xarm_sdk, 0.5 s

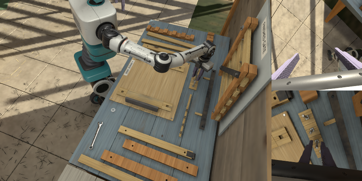R 519 -507 49, 0 0 -100, 19 -98 0, 28. L 380 389 129, 0 0 -100, 0 -100 0, 128. Base. Camera -219 -1039 1023, 27 52 -81, 88 -47 0
right.set_servo_cartesian([519.1, -507.3, 48.5, -179.9, 0.0, 10.9])
right.set_gripper_position(184)
left.set_servo_cartesian([379.9, 389.5, 128.7, -179.9, -0.1, 0.1])
left.set_gripper_position(850)
base.move(0.0, 0.0, 0.0)

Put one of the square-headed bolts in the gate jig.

right.set_servo_cartesian([519.0, -507.3, 48.8, -179.9, 0.0, 10.9])
right.set_gripper_position(0)
